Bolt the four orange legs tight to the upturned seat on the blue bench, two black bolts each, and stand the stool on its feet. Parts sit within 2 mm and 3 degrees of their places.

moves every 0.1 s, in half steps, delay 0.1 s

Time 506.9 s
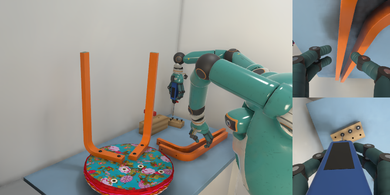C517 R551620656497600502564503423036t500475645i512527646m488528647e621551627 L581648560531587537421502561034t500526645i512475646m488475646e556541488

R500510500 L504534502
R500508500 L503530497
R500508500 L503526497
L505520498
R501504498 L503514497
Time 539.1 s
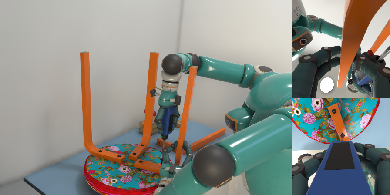C517 R523600482499600497562503578036t500475645i512527646m488528646e550550552 L539612476532449580407498537013t500523644i512493646m488493646e543581391

R502490501
R502486501
R500486500
R500492500
hold
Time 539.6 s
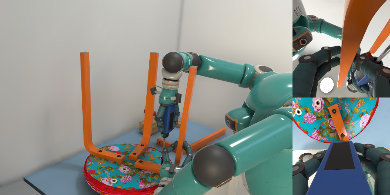C517 R523597483499600497562503578036t500475645i512527646m488528646e550549552 L539612476532449580407498537013t500523644i512493646m488493646e543581391

hold
R500500500
hold
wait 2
R501500498
hold
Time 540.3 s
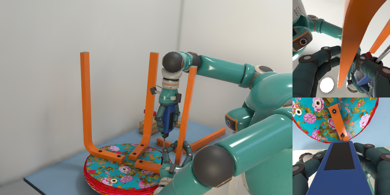C517 R523598482499600497562503578036t500475645i512527646m488528646e550549552 L539612476532449580407498537013t500523644i512493646m488493646e543581391

R500502500
R500504500498502499500
R500506500
R500504500
R500502500
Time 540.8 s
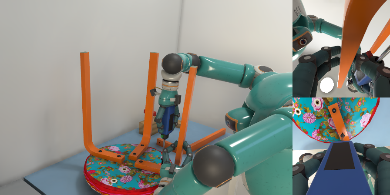C517 R523599482499600496563503578036t500475645i512527646m488528646e550550552 L539612476532449580407498537013t500523644i512493646m488493646e543581391

R502502501
R502504501
R500506500
R501506498
R501508498
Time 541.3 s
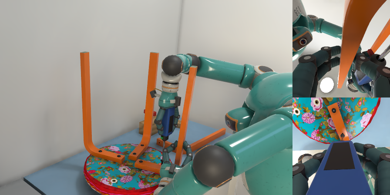C517 R523601482499600496563503578036t500475645i512527646m488528646e550551553 L539612476532449580407498537013t500523644i512493646m488493646e543581391

R500508500
R500508500
R500508500
R500508500
R500506500
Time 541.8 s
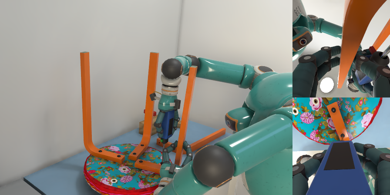C517 R523604482499600496563503578036t500475645i512527646m488528646e550552553 L539612476532449580407498537013t500523644i512493646m488493646e543581391

R500502500
R500500500
hold
hold
hold
R500502500
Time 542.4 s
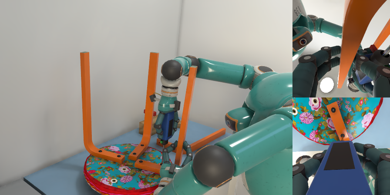C517 R523604482499600496563503578036t500475645i512527646m488528646e550553553 L539612476532449580407498537013t500523644i512493646m488493646e543581391

R500506500
R500512500
R500516500
R500520500
R500522500
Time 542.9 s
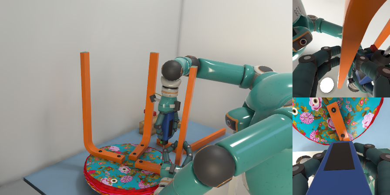C517 R523605482499600496563504578036t500475645i512527646m488528646e550553553 L539612476532449580407498537013t500523644i512493646m488493646e543581391

hold
hold
hold
hold
hold
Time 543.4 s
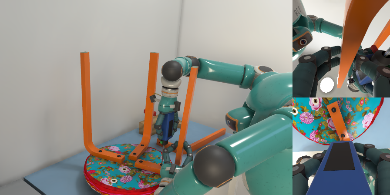C517 R523605482499600496563504578035t500475645i512527646m488528646e550553553 L540612476532449579407498537013t500523644i512493646m488493646e543581391

hold
R500520500
R500520500
R500520500
R500520500
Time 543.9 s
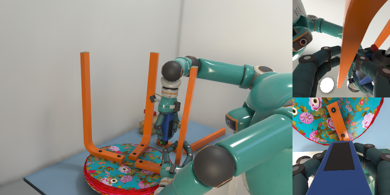C517 R523605482499600496563503578036t500475645i512527646m488528646e550553553 L539612476532449580407498537013t500523644i512493646m488493646e543581391

R500522500
hold
hold
Lm500526484
hold
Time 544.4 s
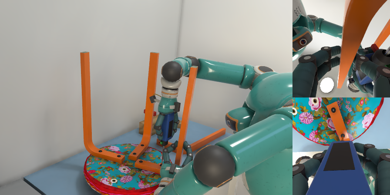C517 R523606482499600497563503578036t500475645i512527646m488528646e550554553 L539612476532449580407498537013t500523644i512493646m488493646e543581391

R500522500
hold
hold
R500522500
R500528500
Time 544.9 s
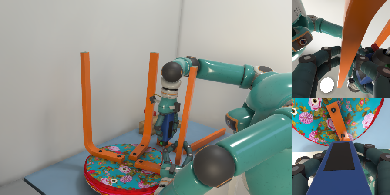C517 R523606482499600497563503578036t500475645i512528646m488528646e550554553 L539612476532449580407498537013t500523644i512493646m488493646e543581391

R500530500
R500532500
R500534500
hold
hold
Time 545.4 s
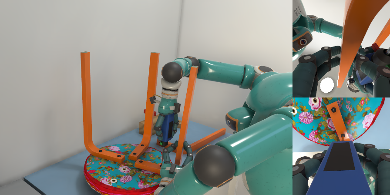C517 R523606482499600496563504578035t500475645i512528646m488528646e550554552 L540612476532449580407498537013t500523645i512493646m488493646e543581391

R499534502
hold
hold
R499534502
hold
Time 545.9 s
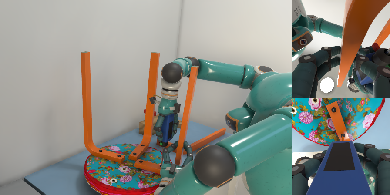C517 R523607482499600496563504578035t500475645i512528646m488528646e550554552 L540612476532449580407498537013t500523645i512493646m488493646e543581391

hold
hold
R501534503
hold
R499534502
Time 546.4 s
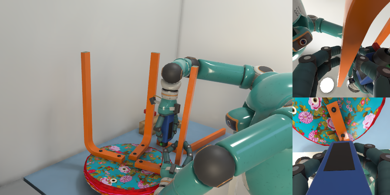C517 R523607482498600496563504578035t500475645i512528646m488528646e550554553 L540612476532449580407498537013t500523645i512493646m488493646e543581391

hold
R499534502
hold
R501534503
R501536503
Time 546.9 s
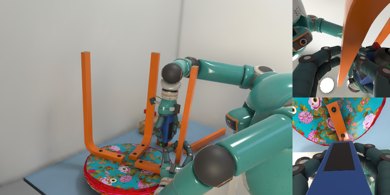C517 R523607482498600496563504578035t500475645i512528646m488528646e550555553 L540612476532449580407498537013t500523645i512493646m488493646e543581391

hold
R499534502501500498500
R499534502
hold
R499536502
